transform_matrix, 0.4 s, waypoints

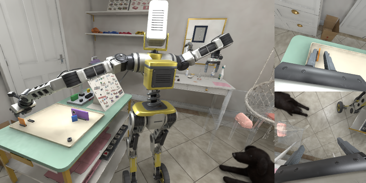R 192 -649 338, 0 0 -100, 0 100 0, 110. L 95 869 96, 35 57 -74, 85 -53 0, 24. Base. Camera -748 322 560, 90 -24 -37, -25 -97 4
right matrix: -1.000 0.000 0.000 0.192 0.000 1.000 0.001 -0.649 0.000 0.001 -1.000 0.338; gripper: 0.110
left matrix: 0.391 0.850 0.352 0.095 0.631 -0.526 0.570 0.869 0.670 -0.001 -0.743 0.096; gripper: 0.024
base: 0.000 0.000 0.000

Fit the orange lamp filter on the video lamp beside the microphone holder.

right matrix: -1.000 0.000 0.000 0.192 0.000 1.000 0.000 -0.649 0.000 0.000 -1.000 0.338
left matrix: 0.398 0.846 0.355 0.093 0.629 -0.533 0.566 0.869 0.668 -0.002 -0.744 0.067
